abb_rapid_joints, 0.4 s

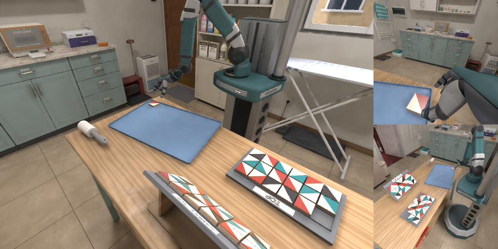R joints 48 32 143 -43 48, 387 -308 66, 55 6 -83, 10 -100 0, 39, tips 15 10 124, 15 84 126, 6 44 74. Torso joints 630. Base. Camera 853 616 554, -48 -66 -58, -80 60 -1
MoveAbsJ [47.8,32.2,142.7,-43.2,48.3], vmax, fine, tool0;
g_MoveTo 39.4;
Set_thumb [15.0,9.5,124.5];
Set_index [14.9,84.2,125.6];
Set_middle [6.4,43.7,74.2];
Set_torso [630.0];
Set_base [0.0,0.0,0.0];

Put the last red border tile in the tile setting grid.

MoveAbsJ [46.1,34.3,140.4,-42.8,47.8], vmax, fine, tool0;
Set_thumb [15.0,9.8,124.5];
Set_index [14.9,84.4,125.7];
Set_middle [6.4,43.8,74.0];
